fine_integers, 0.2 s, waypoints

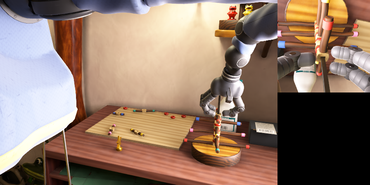R 644 -464 180, 38 22 -90, -23 96 14, 24, tips 0 -25 158, 15 22 160, -15 21 160. Base. Camera -331 -591 524, 87 42 -27, 43 -90 0
64380,-46367,18033,-2761,27074,2556,2418,0,-2520,15813,1517,2155,15985,-1517,2140,15952,0,0,0

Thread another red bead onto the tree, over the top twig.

63332,-46262,18657,-2335,27018,2462,3065,0,-2776,15810,1517,2537,15980,-1517,2524,15951,8,-1,0
